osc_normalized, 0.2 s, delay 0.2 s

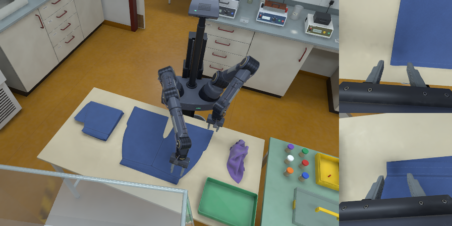R 745 -75 67, 36 -10 -93, -27 -96 0, 50. L 389 160 63, -1 0 -100, -27 -96 0, 50. Base. Camera 1387 -131 1410, -63 -1 -77, -8 100 5

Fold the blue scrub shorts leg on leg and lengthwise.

[0.013, -0.001, -0.013, 0.000, 0.000, 0.000, 0.08, -0.001, -0.004, -0.014, 0.000, 0.000, 0.000, 0.08, 0.000, 0.000, 0.000]
